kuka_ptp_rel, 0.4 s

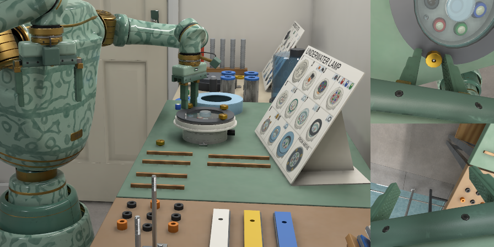R joints 125 83 -84 127 -127 144 -147, 358 -371 1037, -1 0 -100, 67 75 -1, 110. L joints 91 45 -75 120 130 -124 -78, 444 181 908, 0 0 -100, -26 -97 0, 34. Torso joints 232. Base. Camera 1089 -1316 1319, -39 88 -28, 91 40 0

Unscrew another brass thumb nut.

R: PTP_REL {A1 -0.04, A2 -0.03, A3 -0.02, A4 -0.01, A5 0.02, A6 -0.06, A7 0.05}
L: PTP_REL {A1 -6.94, A2 -1.75, A3 8.25, A4 -0.05, A5 3.00, A6 -9.22, A7 -38.80}
L: GRIP(11.5)
